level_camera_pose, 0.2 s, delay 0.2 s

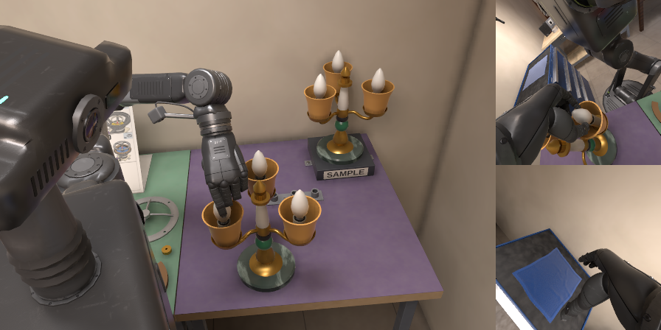R 307 300 -105, 0 100 0, 93 0 37, 96, tips 15 -12 123, 21 106 124, 4 106 125, -13 107 122, -28 104 102. L -96 549 573, 0 100 1, -19 -1 98, 18, tips 17 -25 124, 15 -70 125, 6 -45 69, -10 -42 62, -21 -41 55. Base. Camera 811, -5 62 78, 100 8 0
R577575224500600500593500537096t500500500i500500500m500500500r500500500l500500500 L476637393500600501481499598018t500500500i500500500m500500500r500500500l500500500 B500500500

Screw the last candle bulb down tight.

L476637393500600501481499598000t494488498i505512498m500500499r500500499
